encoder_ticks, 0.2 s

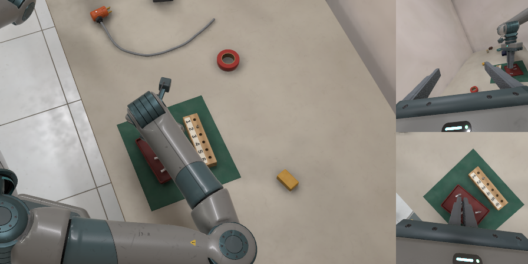R joints 74 35 -82 131 -113 87 63, 496 -74 56, 21 20 -96, 51 -86 -6, 6. L joints 41 31 13 93 -75 90 -58, 656 296 320, 33 -94 -7, -91 -30 -29, 128. Torso joints 645. Camera 168 -772 1514, 25 40 -88, 86 -51 1
2896,2450,1120,3536,758,3037,2765,6,2515,2401,2191,3104,1191,3068,1388,128,645

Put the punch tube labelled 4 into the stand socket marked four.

2854,2539,1140,3591,642,2936,2710,0,2515,2401,2191,3104,1190,3068,1388,128,645
